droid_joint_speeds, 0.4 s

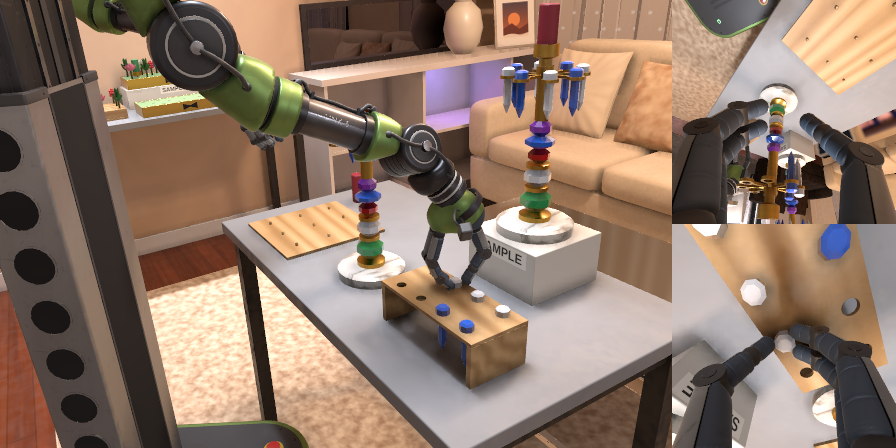R joints -20 13 52 -23 -27 -148, 542 -69 87, 2 0 -100, -100 -9 -2, 16, tips 0 -18 146, 12 15 147, -12 16 146. L joints -22 -54 130 -45 -63 -69, 220 238 269, 31 -14 -94, 42 91 0, 31, tips 0 25 145, 12 -24 147, -12 -24 147. Torso joints 828. Base. Camera 379 -888 538, -3 92 -39, 100 1 -7

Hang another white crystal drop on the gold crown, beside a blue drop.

[0.00, 0.00, 0.00, 0.00, 0.00, 0.00, 1.00, 0.000, 0.011, -0.006, 0.000, -0.006, -0.003, 0.000, -0.005, -0.003, 0.00, 0.00, 0.00, 0.00, 0.00, 0.00, 0.76, 0.000, 0.000, 0.000, 0.000, 0.000, 0.000, 0.000, 0.000, 0.000, 0.000, 0.000, 0.000, 0.000]
